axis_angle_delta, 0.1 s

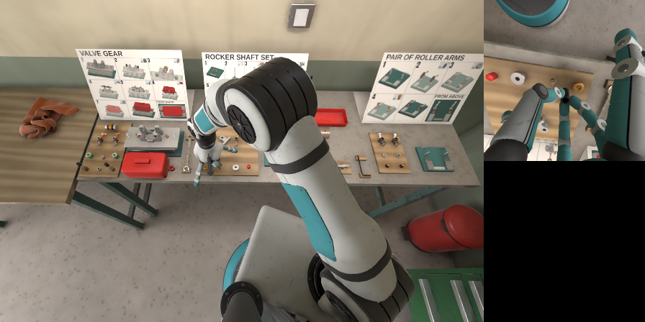R 325 467 885, 0 0 -100, 41 91 0, 12, tips 0 -12 145, 105 -34 136, 9 12 146, -8 11 146, -100 -33 140. Base. Camera -1 213 1704, 41 16 -90, 36 -93 0

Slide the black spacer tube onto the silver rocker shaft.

position: 0.5 -0.8 5.0; rotation: -0.01 0.01 -1.00 4.0; gripper: 0.0; thumb: 0.0 0.7 -0.4; index: -0.6 0.2 0.4; middle: -0.3 -0.4 -0.3; ring: 0.3 -0.4 -0.3; little: 0.0 0.0 0.0
